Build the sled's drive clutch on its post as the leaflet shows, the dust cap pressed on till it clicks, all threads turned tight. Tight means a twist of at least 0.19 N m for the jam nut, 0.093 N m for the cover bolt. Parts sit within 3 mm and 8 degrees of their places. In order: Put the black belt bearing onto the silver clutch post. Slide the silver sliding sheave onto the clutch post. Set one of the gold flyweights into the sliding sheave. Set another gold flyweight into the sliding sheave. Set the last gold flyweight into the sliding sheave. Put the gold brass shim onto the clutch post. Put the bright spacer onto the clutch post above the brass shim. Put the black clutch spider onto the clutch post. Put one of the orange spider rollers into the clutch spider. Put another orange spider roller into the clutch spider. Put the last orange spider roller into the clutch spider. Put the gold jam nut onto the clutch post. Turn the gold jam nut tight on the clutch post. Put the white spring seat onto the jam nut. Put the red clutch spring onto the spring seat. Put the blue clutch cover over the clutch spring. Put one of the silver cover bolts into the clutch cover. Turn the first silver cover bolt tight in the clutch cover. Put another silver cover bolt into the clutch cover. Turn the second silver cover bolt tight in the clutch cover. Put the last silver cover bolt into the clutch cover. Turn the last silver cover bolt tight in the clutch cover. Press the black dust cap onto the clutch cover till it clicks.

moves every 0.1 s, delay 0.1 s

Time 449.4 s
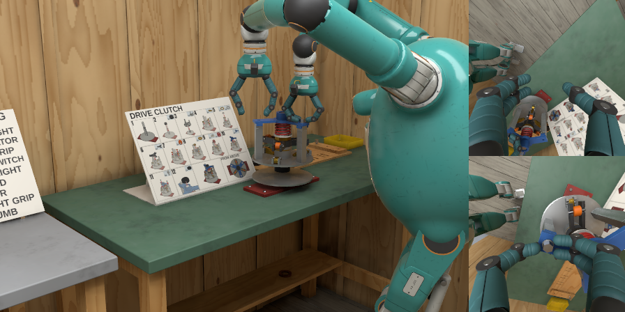C515 R553596697499600500403499524017t500482629i512517631m488517631e596508751 L514574633500600500400500508049t500534645i512467647m488467646e539508563

R500500501500443499500
R500500501500443499500e499511507
R500501501500443499500
R499500501500444499500e499510506
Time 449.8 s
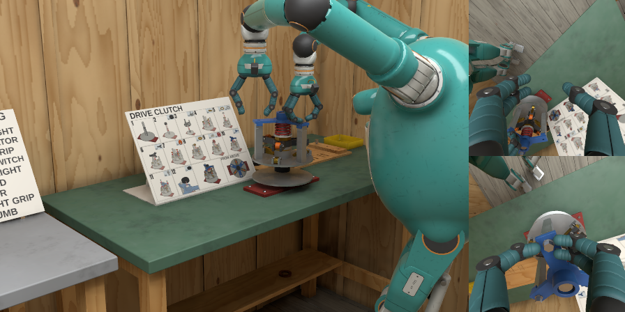C515 R553596698500600500419500441017t500482629i512517631m488517631e596513754 L514574633500600500400500508049t500534645i512467647m488467646e539508563

R499500501499444499500
R499500500499443500500e499510505
R499501500500443500500
R498500500500443500500
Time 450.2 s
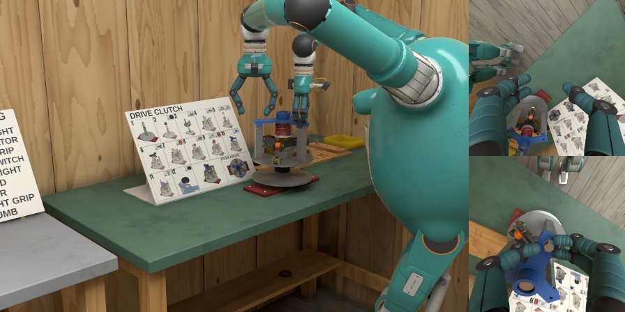C515 R553596698500600500491500400017t500482629i512517631m488517631e595518756 L514574633500600500400500508049t500534645i512467647m488467646e539508563

R498500500500443499500e498508503
R499500500500443499500
R499500499500443500500
R499500499500443500500e498508502
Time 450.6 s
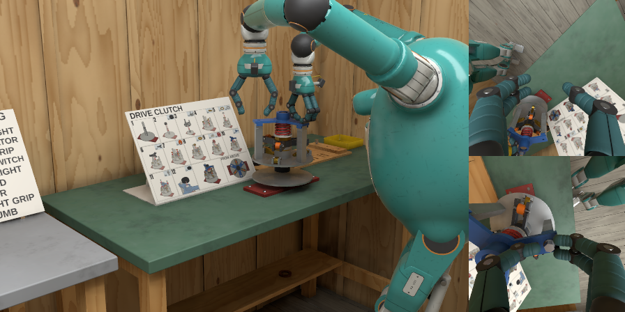C515 R552596698500600500570500429017t500482629i512517631m488517631e594522758 L514574633500600500400500508049t500534645i512467647m488467646e539508563

R500501499500443500500
R500500498500447499500e498507501
R500501499500452499500
R499500499500460500500
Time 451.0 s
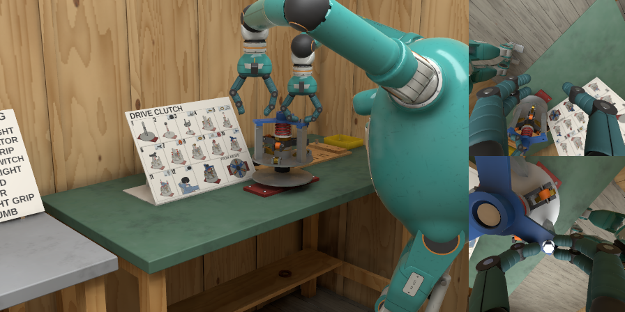C515 R552596698500600500600500501017t500482629i512517631m488517631e593525758 L514574633500600500400500508049t500534645i512467647m488467646e539508563

R500501500500470500500e500503501
R500500500500481500500
R500500500500492500500
R500501500500498500500
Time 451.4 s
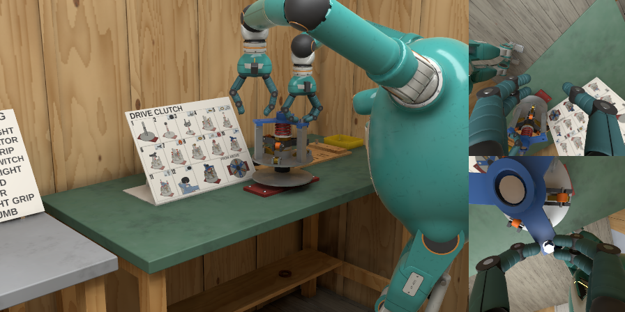C515 R552596698500600500595500532017t500482629i512517631m488517631e593527759 L514574633500600500400500508049t500534645i512467647m488467646e539507563

hold
hold
Rt500505500i500495500m500495500
hold
Rt500505500i500495500m500495500
